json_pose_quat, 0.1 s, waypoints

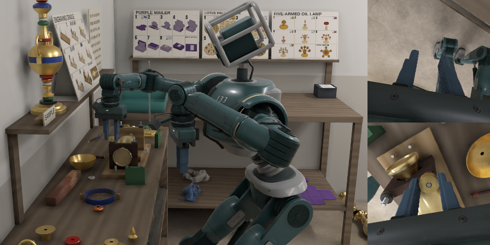R 466 -197 898, 0 1 -100, 87 -49 0, 28. L 322 322 950, -1 0 -100, 0 -100 0, 32. Base. Camera 639 1586 1420, -24 -94 -25, -97 24 1
{"right": {"position": [0.466, -0.197, 0.898], "rotation": [0.003, -0.863, -0.504, -0.002], "gripper": 0.028}, "left": {"position": [0.322, 0.322, 0.950], "rotation": [0.002, -1.000, 0.000, 0.003], "gripper": 0.032}, "base": [0.000, 0.000, 0.000]}

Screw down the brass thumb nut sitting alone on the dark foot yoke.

{"right": {"rotation": [0.003, -0.874, -0.486, 0.004], "gripper": 0.000}, "left": {"position": [0.321, 0.323, 0.950], "rotation": [0.002, -1.000, -0.006, 0.005]}}
